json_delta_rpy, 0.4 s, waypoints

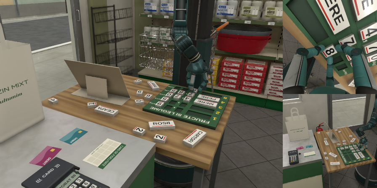R 302 256 30, 1 0 -100, 66 -75 0, 34, tips 0 -25 153, 23 13 153, -21 12 153. Base. Camera 1302 751 500, -69 -59 -42, -65 76 0

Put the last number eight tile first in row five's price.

{"arm": {"position": {"x": -2.8, "y": 0.2, "z": 8.0}, "grip": 0.30, "thumb": {"thumb_x": 0.0, "thumb_y": -4.2, "thumb_z": -0.1}, "index": {"index_x": 4.8, "index_y": 2.8, "index_z": 0.1}, "middle": {"middle_x": -5.0, "middle_y": 2.6, "middle_z": -0.1}}, "base": {"forward": 0.3, "left": 0.0, "turn_left": 0.0}}
